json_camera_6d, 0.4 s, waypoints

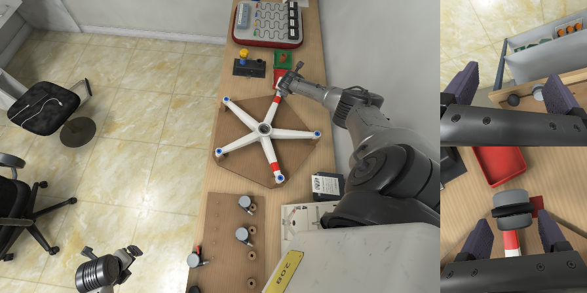R 325 -290 1004, 23 -14 96, 92 35 -16, 67. L -317 398 682, 0 41 91, 62 -72 32, 94. Base. Head -52 66. Camera 952, 0 -41 -91
{"right": {"position": [0.325, -0.290, 1.004], "rotation": [0.316, -0.925, -0.210, 0.922, 0.352, -0.164], "gripper": 0.067}, "left": {"position": [-0.317, 0.398, 0.682], "rotation": [-0.788, -0.562, 0.250, 0.616, -0.720, 0.320], "gripper": 0.094}, "base": [0.000, 0.000, 0.000], "head": [-0.907, 1.152]}

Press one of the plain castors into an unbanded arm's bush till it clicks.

{"right": {"position": [0.296, -0.244, 0.944], "rotation": [0.199, -0.978, -0.064, 0.942, 0.209, -0.264], "gripper": 0.074}, "left": {"position": [-0.316, 0.398, 0.682], "rotation": [-0.788, -0.562, 0.251, 0.616, -0.720, 0.320], "gripper": 0.094}, "base": [0.000, 0.000, 0.000], "head": [-0.907, 1.152]}
